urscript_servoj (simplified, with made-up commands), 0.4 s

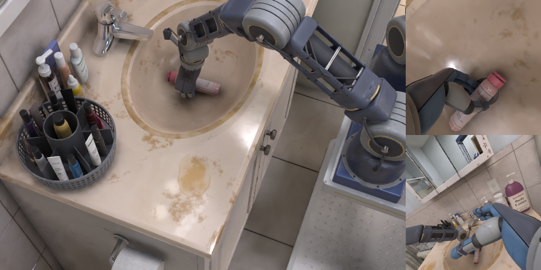R joints 52 1 0 134 83 87 -50, 527 -209 1129, 21 97 -15, 98 -21 -1, 81, tips 13 -10 103, 18 89 104, 3 90 105, -11 90 102. L joints -2 50 14 94 -34 41 130, 734 43 745, 7 -44 -89, 0 -90 45, 29, tips 13 -11 105, 18 -52 105, 3 -53 105, -11 -51 103. Torso joints 447. Camera 331 892 2070, 20 -46 -86, -93 -38 -1
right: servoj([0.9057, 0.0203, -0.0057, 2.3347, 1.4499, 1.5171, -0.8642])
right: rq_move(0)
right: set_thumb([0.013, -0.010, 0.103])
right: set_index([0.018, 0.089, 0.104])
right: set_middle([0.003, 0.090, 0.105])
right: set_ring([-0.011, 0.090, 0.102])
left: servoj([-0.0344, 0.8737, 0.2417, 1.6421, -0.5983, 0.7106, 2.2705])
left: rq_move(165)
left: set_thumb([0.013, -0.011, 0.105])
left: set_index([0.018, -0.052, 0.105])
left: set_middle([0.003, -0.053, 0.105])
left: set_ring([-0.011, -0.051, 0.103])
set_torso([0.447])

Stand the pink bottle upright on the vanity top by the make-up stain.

left: servoj([-0.0195, 0.7557, 0.2426, 1.7312, -0.5976, 0.6660, 2.2552])
left: rq_move(215)
left: set_thumb([0.014, -0.034, 0.100])
left: set_index([0.017, -0.040, 0.101])
left: set_middle([0.003, -0.045, 0.103])
left: set_ring([-0.011, -0.046, 0.101])
